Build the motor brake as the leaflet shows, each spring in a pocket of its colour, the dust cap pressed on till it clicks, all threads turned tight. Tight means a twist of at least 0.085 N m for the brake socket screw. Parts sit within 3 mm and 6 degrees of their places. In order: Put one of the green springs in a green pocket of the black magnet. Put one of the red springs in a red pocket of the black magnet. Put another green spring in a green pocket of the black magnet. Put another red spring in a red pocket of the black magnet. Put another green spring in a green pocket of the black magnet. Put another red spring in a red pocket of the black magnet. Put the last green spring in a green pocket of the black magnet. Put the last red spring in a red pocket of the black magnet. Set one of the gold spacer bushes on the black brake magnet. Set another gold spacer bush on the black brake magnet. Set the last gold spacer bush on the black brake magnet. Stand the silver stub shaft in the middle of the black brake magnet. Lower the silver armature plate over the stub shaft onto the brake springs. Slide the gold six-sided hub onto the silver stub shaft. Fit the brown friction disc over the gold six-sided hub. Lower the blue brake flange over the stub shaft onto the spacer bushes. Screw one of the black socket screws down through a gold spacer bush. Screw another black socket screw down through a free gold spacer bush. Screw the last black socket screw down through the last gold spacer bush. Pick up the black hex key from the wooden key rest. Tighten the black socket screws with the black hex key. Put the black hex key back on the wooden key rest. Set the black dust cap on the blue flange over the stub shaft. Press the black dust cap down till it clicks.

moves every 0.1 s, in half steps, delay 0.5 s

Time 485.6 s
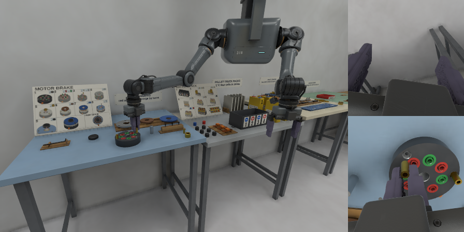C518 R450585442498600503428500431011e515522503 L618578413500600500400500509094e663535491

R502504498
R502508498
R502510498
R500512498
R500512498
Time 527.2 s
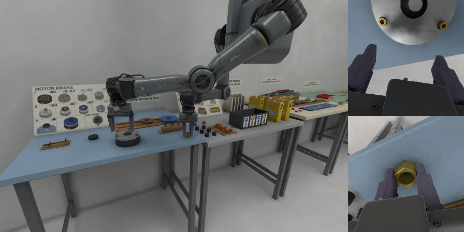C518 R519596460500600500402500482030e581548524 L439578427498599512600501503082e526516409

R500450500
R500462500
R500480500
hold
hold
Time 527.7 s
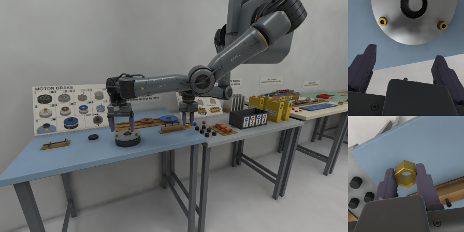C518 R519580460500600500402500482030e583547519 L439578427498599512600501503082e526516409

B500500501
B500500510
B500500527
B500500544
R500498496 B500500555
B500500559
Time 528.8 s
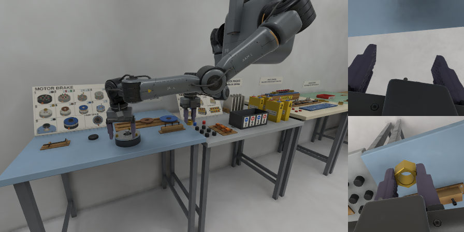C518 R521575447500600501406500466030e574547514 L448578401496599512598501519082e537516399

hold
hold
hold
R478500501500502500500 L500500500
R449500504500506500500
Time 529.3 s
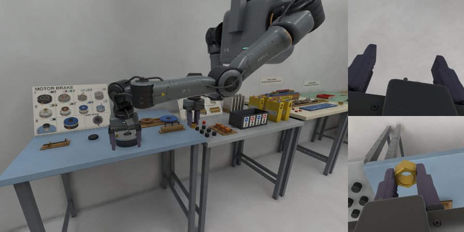C518 R523575440500600500410500457030e569547512 L455578388495599511596501529082e544516393

R423500505500508500500
R409500505500508500500
R401500506500510500500
R399500506500510502500
R399498506500510502500
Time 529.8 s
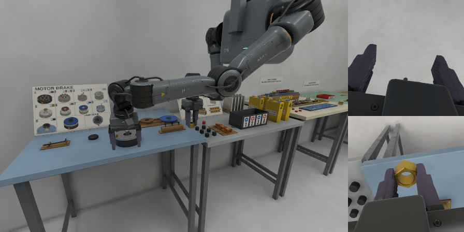C518 R518575440500600500409500459030e568547510 L455578388495599511596501529082e544516393

R401500506500510502500
R399500506500510502500
R398500508500510500500
R401500506500512502500
R401500506500510502500
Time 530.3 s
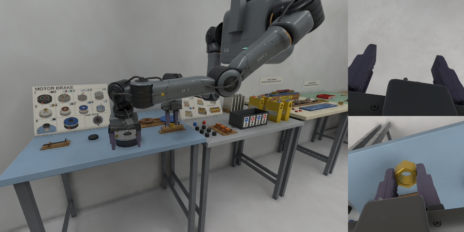C518 R491576442501600500406501467030e554545501 L454578388495599511596501529082e544516393

R400500508500510502500
R400500508500510502500
R407502507500510500500
R419506504500508500500
R443514503500506502500
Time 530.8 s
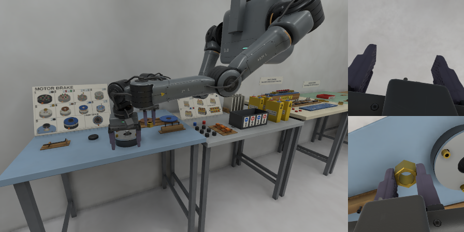C518 R463576443500600500403501477030e535539495 L455578388495599511596501529082e544516393

R468520502
R488516503
hold
hold
hold
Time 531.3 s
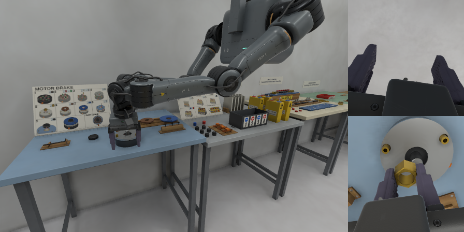C518 R440578445501600500401501485030e517528492 L454578388495599511596501529082e544516393

R500502498
R500506498500502500500
R500510500
R500512500
R500512500
R500510500
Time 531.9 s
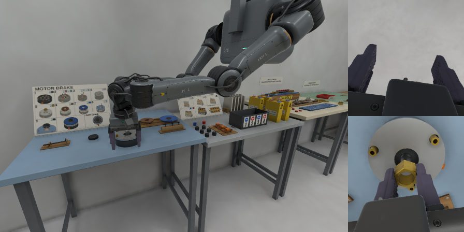C518 R438580445500600500401500485030e515527492 L455578388495599511596501529082e544516393

R500510500
R500510500
R500510500
R500510500
R500512500
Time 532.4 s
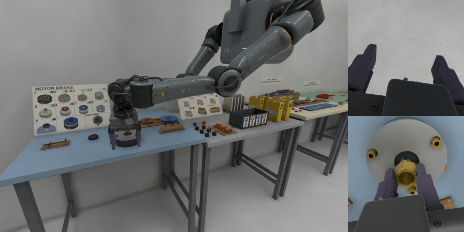C518 R438583445500600500401500486030e515528493 L454578388495599511596501529082e544516393

R500512500
R500510500
R500510500
R500510500
R500510500
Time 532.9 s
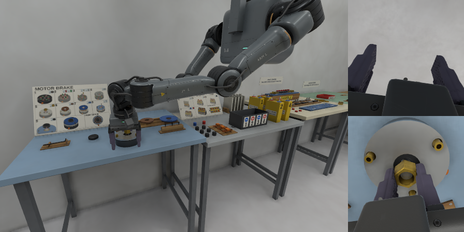C518 R438586445500600500401500486030e515527493 L454578388495599511596501529082e544516393

R500508500
hold
hold
R500500500500500500510
R500500500500500500508
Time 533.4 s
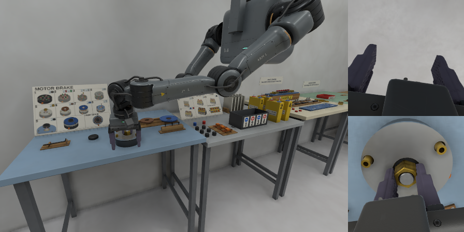C518 R438589445500600500401500486030e515527493 L454578388495599511596501529082e544516393

hold
hold
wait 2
R500492500
R500470500
R503452508500500500540
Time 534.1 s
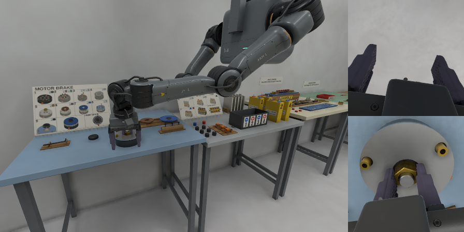C518 R438590445500600500401500486038e515527493 L454578388495599511596501529082e544516393

R509452541500500500540
R515464574500500500540
R519484597500500498540
R520498603500500498540
R520502603502500500537
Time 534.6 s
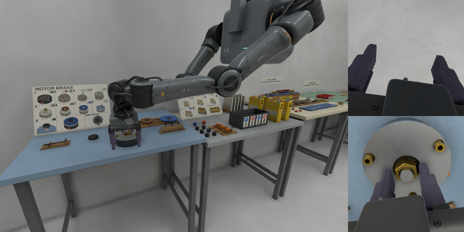C518 R439583446500600500401500486038e516528493 L454578388495599511596501529082e544516393

R520502605
R520502605
R520502603500500498500
R520502603
R520502603
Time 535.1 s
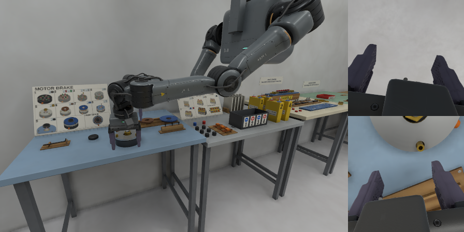C518 R443579471500600500401500486086e526538503 L454578388495599511596501528082e544516393

R520502603
R517508595
R513518576
R510528552
R505536527
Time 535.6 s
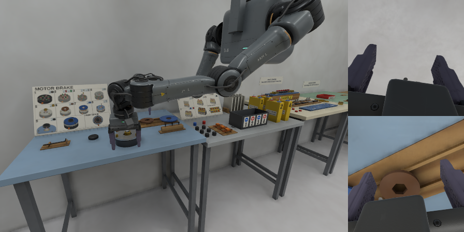C518 R449579500500600500401500486094e536543510 L454578388495599511596501529082e544516393

R501534510
R500520502
hold
hold
R499518510
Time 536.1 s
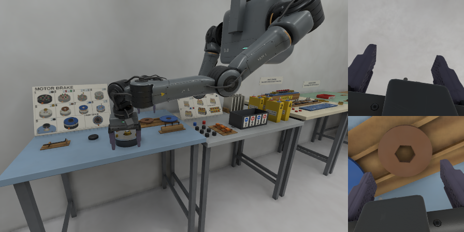C518 R452585518501600500401501486094e540545514 L455578388495599511596501529082e544516393

R496534520
R496534518
R497526508
R500520496
R501514488
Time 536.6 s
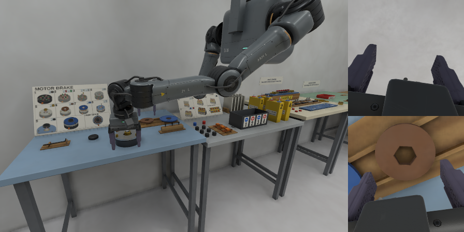C518 R452589519501600500401501486094e540545516 L454578388495599511596501529082e544516393

R502506484
R502500484
R501500490
hold
hold
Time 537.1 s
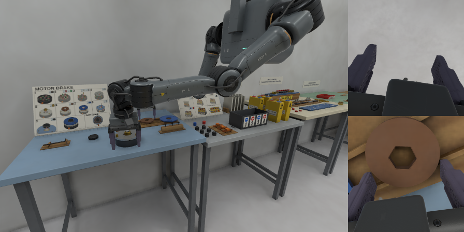C518 R452596520501600500401501486094e540545518 L455578388495599511596501529082e544516393

R500500500500500500489
hold
hold
hold
hold
hold
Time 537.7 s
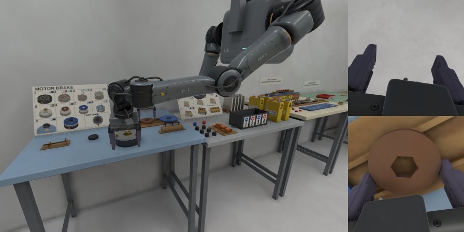C518 R452597518500600500401500486094e541545518 L454578388495599511596501529082e544516393

R500474500
R500444500
R498416498
R497406492
R491430455500504500500
R484464417500510500500
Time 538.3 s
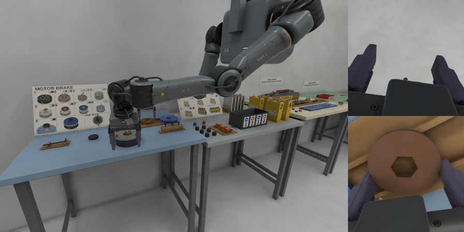C518 R452594518500600500401500486093e541545517 L455578388495599511596501529082e544516393

R480488397500512500500
R481498393500512500500
R480502395498512500500
R480502395498512500500
R480500395500512500500
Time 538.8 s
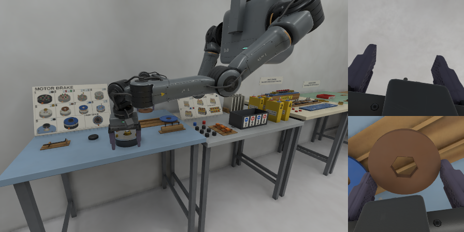C518 R450576508500600500401500490093e537543511 L454578388495599511596501528082e544516393

R480500395500512500500
R480500395498512500500
R480502395498512502500
R481506403500512502500
R485510420500510500500
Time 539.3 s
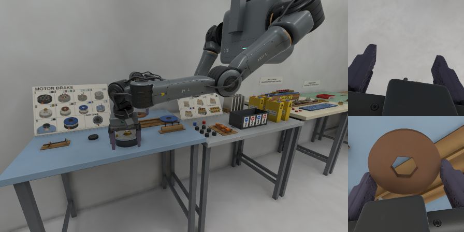C518 R445576479501600501400500502093e529539505 L455578388495599511596501529082e544516393

R490520446
R495528473
R499520492
R500504500500502502500
R498498500
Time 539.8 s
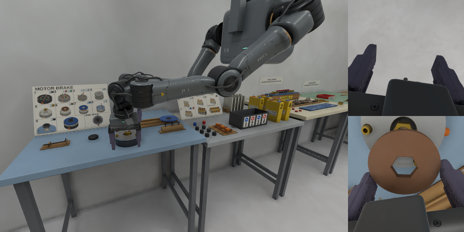C518 R440578452501600501401500513093e518531495 L454578388495599511596501529082e544516393

R498500500500500500500
hold
hold
R500502502
R500508502
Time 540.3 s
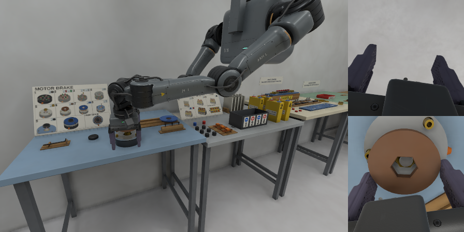C518 R439582448500600501401500514093e517529494 L455578388495599511596501529082e544516393

R500512502498500498500
R500510500
R498510498
R498510500
R498510502
R500510500
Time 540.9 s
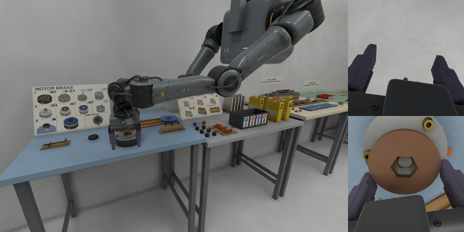C518 R439583448500600501401500514093e517529494 L455578388495599511596501529082e544516393

R500510500
R500510500
R500510500
R500510500
R500506500
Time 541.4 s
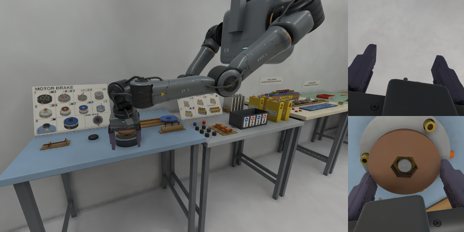C518 R439586448501600500401501514093e516529494 L455578388495599511596501529082e544516393

hold
hold
R500500500500500500510
hold
R500500502
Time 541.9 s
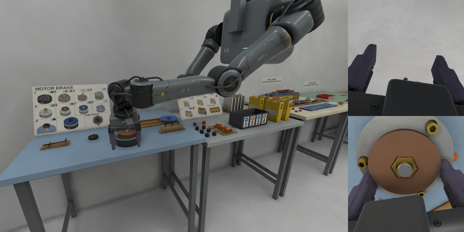C518 R439589448501600500401501514093e516529494 L454578388495599511596501529082e544516393

R501496510
R502488518
R502468514
R501446506
R500428500
R500424500
